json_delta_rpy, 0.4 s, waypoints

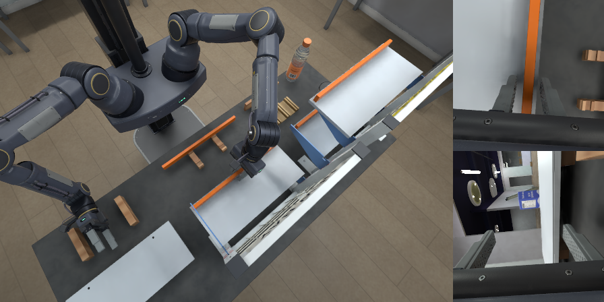R 493 -474 84, 100 -1 -4, -4 0 -100, 94. L 588 18 156, 1 -35 -94, -100 1 -2, 32. Base. Camera 713 -171 912, -26 26 -93, 64 77 4

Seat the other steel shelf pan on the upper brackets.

{"right": {"position": {"x": 31.7, "y": -1.1, "z": -16.9}}, "left": {"position": {"x": -10.4, "y": 2.7, "z": 43.4}}, "base": {"forward": 0.1, "left": 0.0, "turn_left": 0.0}}
